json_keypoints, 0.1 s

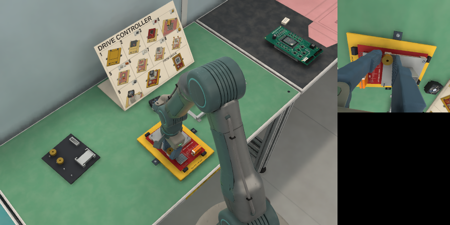R 463 -70 50, 11 -1 -99, 99 -5 11, 31. Base. Camera -120 407 1273, 46 -38 -80, -63 -78 1
{"arm": {"points": [449.8, -68.3, 169.3, 437.4, -68.3, 47.3, 487.7, -71.1, 52.7]}, "base": [0.0, 0.0, 0.000]}

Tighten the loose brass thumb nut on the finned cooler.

{"arm": {"points": [449.5, -67.6, 169.3, 438.3, -72.4, 47.2, 484.9, -53.3, 52.7]}, "base": [0.0, -0.1, 0.000]}
